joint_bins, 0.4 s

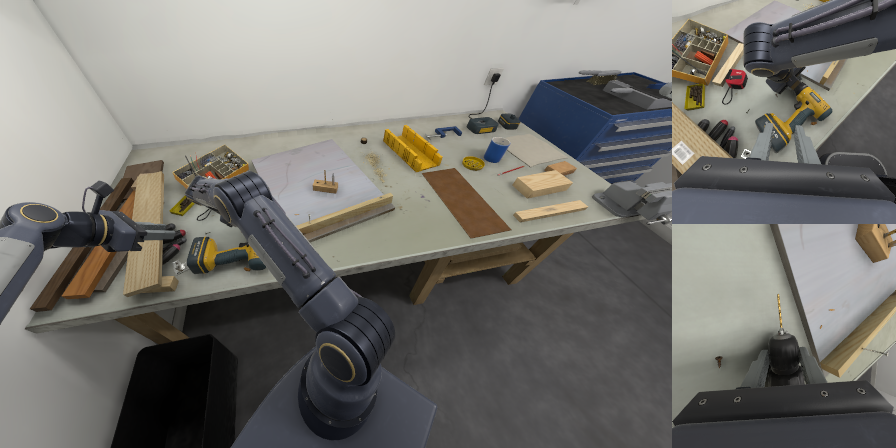R joints 5 66 -16 47 -33 84 48, 563 -409 37, -38 -41 -83, -64 -54 55, 42. L joints -17 64 21 47 3 61 -67, 600 -168 219, -1 -69 -73, -100 2 0, 30. Torso joints 496. Camera 17 -67 707, 36 -55 -75, -84 -55 0

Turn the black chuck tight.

133 108 135 153 135 101 129 75 128 128 128 128 128 128 128 69 128
